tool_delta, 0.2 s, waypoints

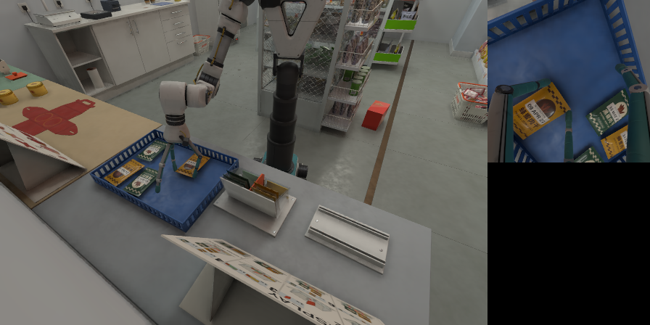R -249 587 580, -10 97 -20, -99 -11 -5, 126, tips 0 -50 199, 95 55 195, -42 24 201. Base. Camera 617, -2 68 74, 100 3 0

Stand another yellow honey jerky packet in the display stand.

R499500471488520502485t500512499m510486498 B500500500
